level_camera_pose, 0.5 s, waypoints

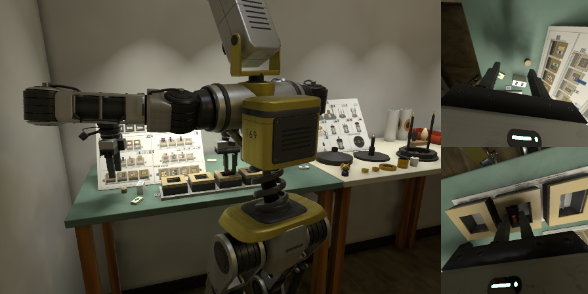R 31 364 1013, 0 100 -1, -96 -1 -28, 20. L -373 327 922, 0 100 0, -6 0 100, 59. Base. Camera 429, 0 26 97, 100 2 0
R508591503500600499404499472020 L407582481500600500494500600059 B500500500

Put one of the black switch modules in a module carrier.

R508591503499600499404499472035
